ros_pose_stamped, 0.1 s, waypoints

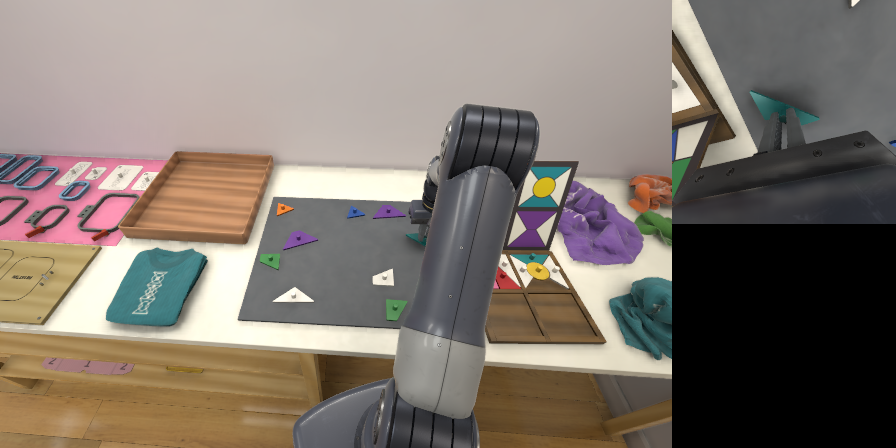R 494 -270 37, 0 0 -100, 28 96 0, 10. Base. Camera 18 130 690, 66 -19 -73, -28 -96 0
pose: {position: {x: 0.4937, y: -0.2700, z: 0.0374}, orientation: {x: 0.140, y: 0.990, z: -0.001, w: 0.000}}
gripper: {position: 0.0102}
base: {forward: 0.0000, left: 0.0000, turn_left: 0.000}

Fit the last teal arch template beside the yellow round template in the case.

pose: {position: {x: 0.4882, y: -0.2734, z: 0.0490}, orientation: {x: 0.142, y: 0.990, z: 0.001, w: 0.001}}
gripper: {position: 0.0000}
base: {forward: 0.0002, left: 0.0002, turn_left: 0.000}
